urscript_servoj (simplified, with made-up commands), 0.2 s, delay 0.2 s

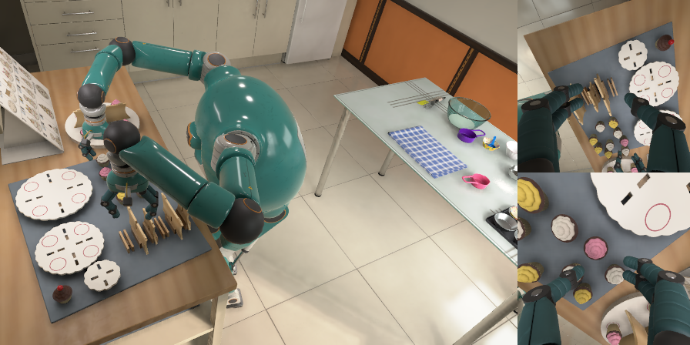R joints 115 38 -74 95 -84 91 -79, 463 17 85, 1 0 -100, 95 -31 1, 55, tips 0 -37 145, 12 36 146, -12 35 147. L joints 120 113 -70 123 -62 104 41, 340 377 221, 0 1 -100, 100 0 0, 59, tips 0 39 146, 12 -38 146, -12 -38 146. Torso joints 413. Base. Camera 244 1020 981, -22 -69 -69, -97 18 13
right: servoj([2.0113, 0.6555, -1.2888, 1.6652, -1.4574, 1.5911, -1.3785])
right: rq_move(144)
right: set_thumb([0.000, -0.037, 0.145])
right: set_index([0.012, 0.036, 0.146])
right: set_middle([-0.012, 0.035, 0.147])
left: servoj([2.1025, 1.9742, -1.2272, 2.1415, -1.0804, 1.8218, 0.7072])
left: rq_move(135)
left: set_thumb([0.000, 0.039, 0.146])
left: set_index([0.012, -0.038, 0.146])
left: set_middle([-0.012, -0.038, 0.146])
set_torso([0.413])
set_base([0.000, 0.000, 0.0000])

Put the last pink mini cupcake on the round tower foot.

right: servoj([2.0022, 0.5865, -1.3035, 1.6360, -1.4857, 1.5729, -1.4393])
right: rq_move(143)
right: set_middle([-0.012, 0.036, 0.147])
left: servoj([2.1026, 1.9754, -1.2272, 2.1419, -1.0798, 1.8211, 0.7065])
left: rq_move(134)
left: set_thumb([0.000, 0.040, 0.146])
